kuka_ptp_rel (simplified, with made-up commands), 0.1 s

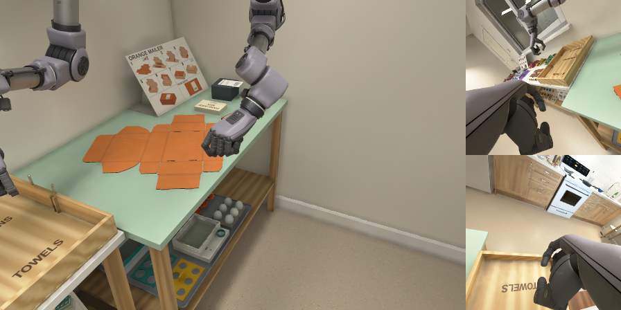R joints -2 12 107 33 -87 -36, 401 -267 972, -20 -5 -98, 71 69 -18, 10, tips 16 29 108, 22 63 109, 5 44 74, -11 40 66, -27 37 60. L joints -50 1 132 42 -54 -64, 171 162 954, 11 -13 -99, -66 73 -17, 10, tips 16 -29 109, 22 -64 109, 5 -44 75, -11 -40 66, -27 -38 59. Torso joints 747. Base. Camera 891 328 1430, -83 -16 -53, -18 98 -1

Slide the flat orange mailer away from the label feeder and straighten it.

R: PTP_REL {A1 -0.08, A2 0.04, A3 0.05, A4 0.03, A5 0.01, A6 0.02}
R: GRIP(9.6)
L: PTP_REL {A1 -0.07, A2 -0.05, A3 0.00, A4 0.01, A5 0.01, A6 -0.06}
L: GRIP(9.7)
SET_base({forward -7.7, left 2.4, turn_left -3.45})
